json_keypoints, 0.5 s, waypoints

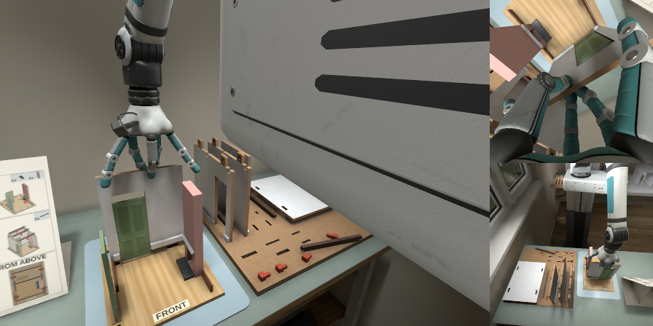R 601 204 241, -1 2 -100, 100 5 -1, 4, tips 0 -11 146, 89 -29 145, 6 8 146, -6 8 146, -97 -32 142. Base. Camera 58 258 469, 82 -45 -36, -46 -89 5
{"arm": {"points": [603.0, 202.1, 360.5, 589.3, 203.5, 240.7, 613.7, 204.8, 240.4], "thumb": [0.0, -10.6, 146.4], "index": [89.4, -28.8, 145.1], "middle": [6.2, 7.9, 146.4], "ring": [-5.9, 8.1, 146.2], "little": [-97.4, -32.1, 141.6]}, "base": [0.0, 0.0, 0.000]}

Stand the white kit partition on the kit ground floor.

{"arm": {"points": [602.5, 201.7, 351.7, 585.3, 203.0, 231.9, 616.6, 204.7, 231.6], "thumb": [2.0, 14.4, 128.4], "index": [90.1, -29.1, 144.9], "middle": [-5.1, -13.0, 130.4], "ring": [5.2, -11.8, 130.2], "little": [-98.9, -32.4, 140.2]}}
